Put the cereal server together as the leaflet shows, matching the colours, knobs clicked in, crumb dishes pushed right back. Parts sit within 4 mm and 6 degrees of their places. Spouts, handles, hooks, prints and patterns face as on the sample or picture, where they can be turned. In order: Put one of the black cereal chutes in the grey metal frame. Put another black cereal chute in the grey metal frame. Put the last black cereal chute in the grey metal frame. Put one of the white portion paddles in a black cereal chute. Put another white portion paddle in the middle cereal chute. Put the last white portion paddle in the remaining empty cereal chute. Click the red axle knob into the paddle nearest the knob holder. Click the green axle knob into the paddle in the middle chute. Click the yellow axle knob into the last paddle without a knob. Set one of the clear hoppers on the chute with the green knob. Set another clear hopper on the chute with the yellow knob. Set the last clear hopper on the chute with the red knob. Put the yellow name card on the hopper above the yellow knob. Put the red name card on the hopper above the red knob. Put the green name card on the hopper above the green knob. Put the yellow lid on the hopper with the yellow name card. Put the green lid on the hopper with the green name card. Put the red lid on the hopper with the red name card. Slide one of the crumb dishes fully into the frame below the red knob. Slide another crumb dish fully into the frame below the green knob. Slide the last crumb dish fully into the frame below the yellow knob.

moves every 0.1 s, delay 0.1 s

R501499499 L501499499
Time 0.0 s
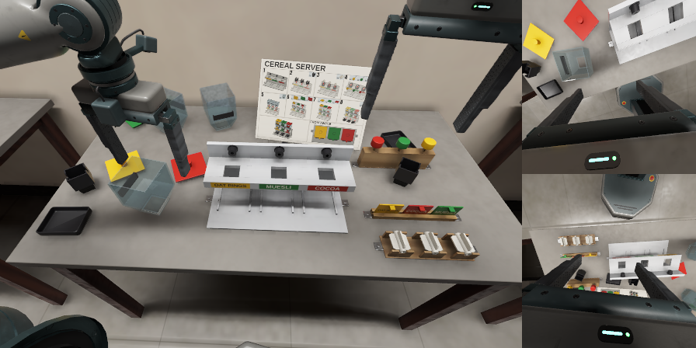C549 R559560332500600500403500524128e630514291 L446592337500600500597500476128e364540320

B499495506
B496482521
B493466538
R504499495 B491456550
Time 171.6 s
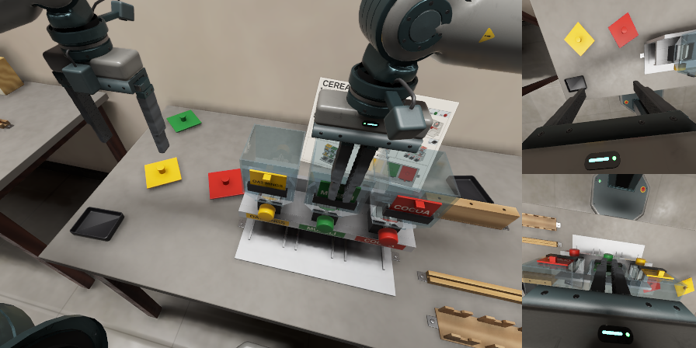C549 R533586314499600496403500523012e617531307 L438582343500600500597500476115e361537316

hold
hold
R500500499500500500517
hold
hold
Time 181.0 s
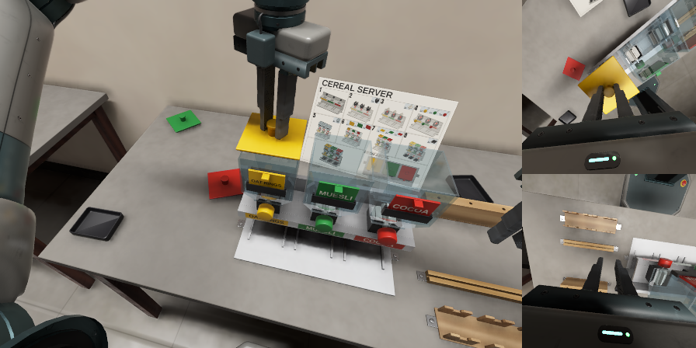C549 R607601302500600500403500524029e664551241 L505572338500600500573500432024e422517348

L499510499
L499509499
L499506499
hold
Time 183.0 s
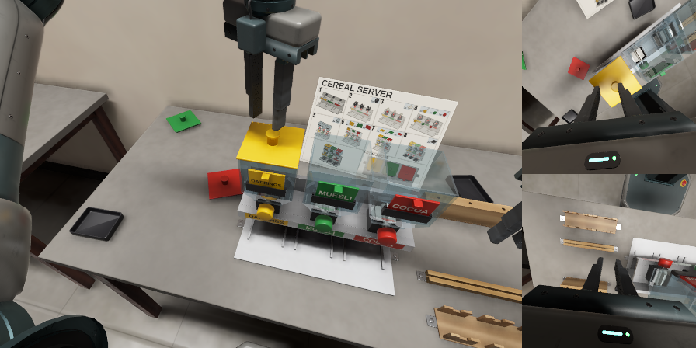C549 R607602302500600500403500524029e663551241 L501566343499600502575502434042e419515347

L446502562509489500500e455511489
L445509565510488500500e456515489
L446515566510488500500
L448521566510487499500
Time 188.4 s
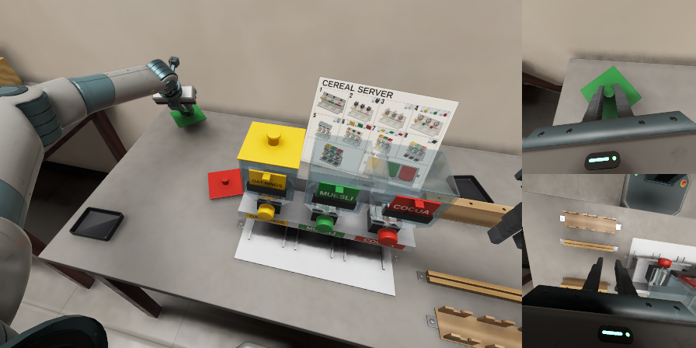C549 R607601302500600500403500524029e664551241 L433636451501582557600501498024e390564341

L546449449498510500500e481473491
L547448448498510500500e487473494
L546448448498510500500e491473496
L547448448498510500500
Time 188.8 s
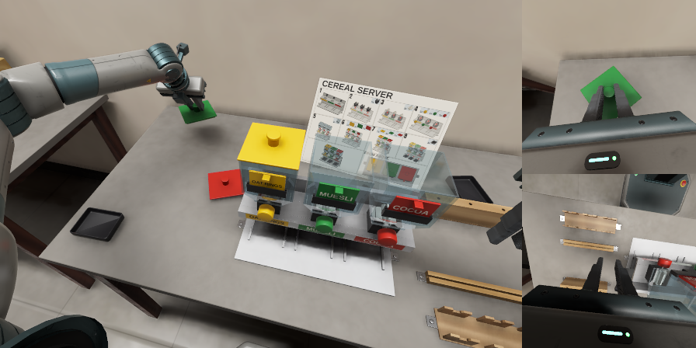C549 R607602302500600500403500524029e664551241 L448621435506583555599501487024e383556338

R500500499 L546449448498510500500
L547448449499511500500
L547448449499511500500
L547448448499511499500
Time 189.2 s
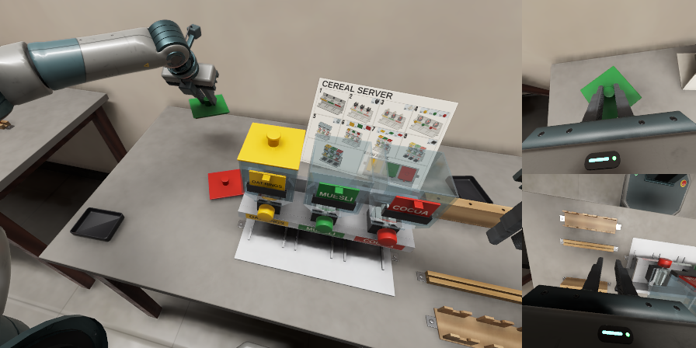C549 R607602302500600500403500524029e664551241 L461607421511583554598501478024e382550337

L547448448499510499500
L546448448499510499500
L546448448499510500500e518472508
L547449448499510500500e520468508
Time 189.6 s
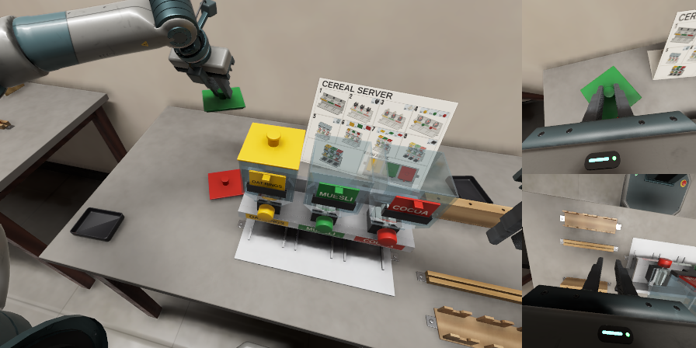C549 R607602302500600500403500524029e664551241 L478588403519584552594500466024e386541339

L548451446499511500500
L549455445500511500500
L550459443500511500500
L550463441500510499500
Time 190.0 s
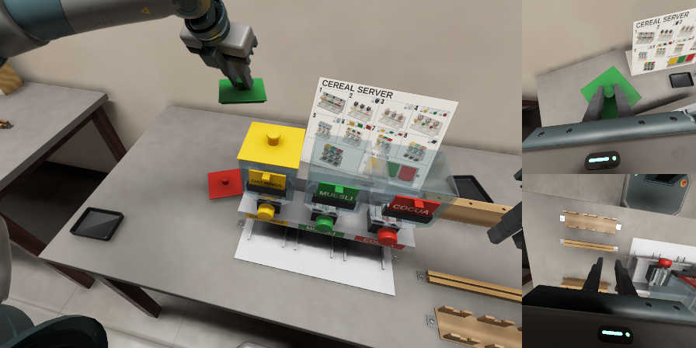C549 R607602302500600500403500524029e664551241 L491575388524584549590500457024e391532341

L551467439500510499500
L551472437500511499500
L552477436501511499500e545472509
L552482435501511499500
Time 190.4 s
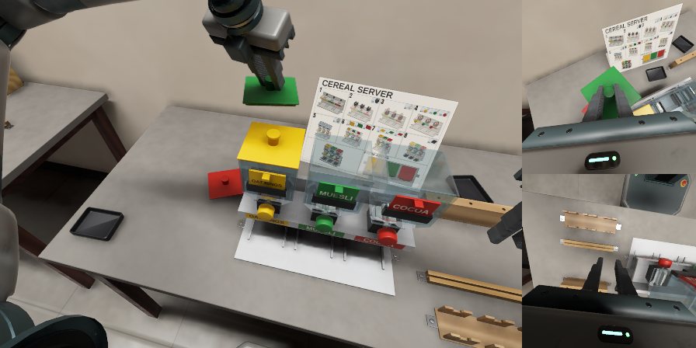C549 R607602302500600500403500524029e664551241 L508564369530583547585500447024e403523344

L553486434501510499500
L553490434501510499500
L551497436501510499500
L546508441501509499500
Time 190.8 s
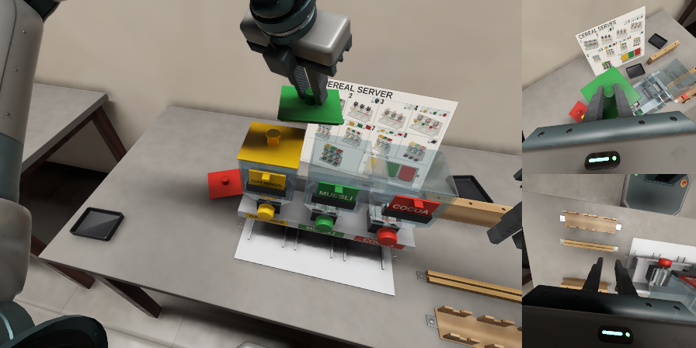C549 R607602302500600500403500524029e664551241 L527560346536582544577500437024e425513347

L537519451500508499500e549497504
L523526467
L511524483
L503516493
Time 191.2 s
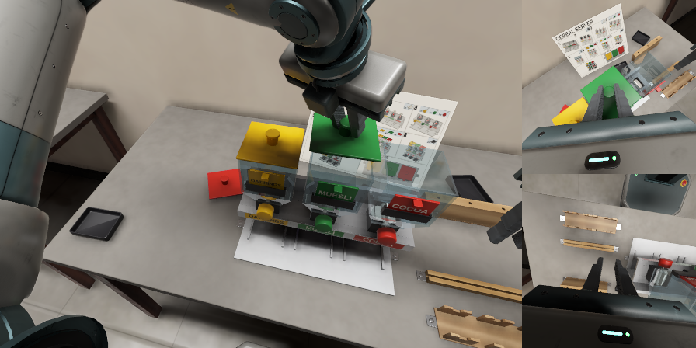C549 R607602302500600500403500524029e663551241 L537566334539582542573500432024e436511348

hold
hold
hold
hold
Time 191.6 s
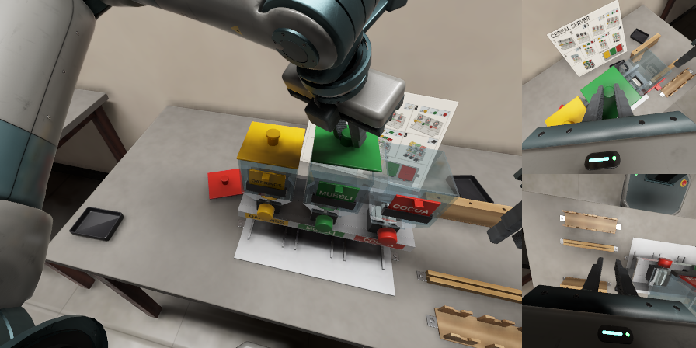C549 R607601302500600500403500524029e663551241 L538569333540582541573500431024e439513349

L497504498501501500500
L497509497
L497511497
L498511498
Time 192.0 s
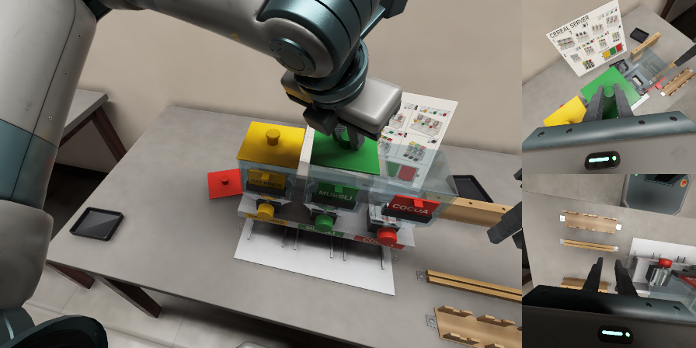C549 R607602302500600500403500524029e663551241 L537571332540582542572500431024e439515349

L498510499
L498509499
hold
L498503499
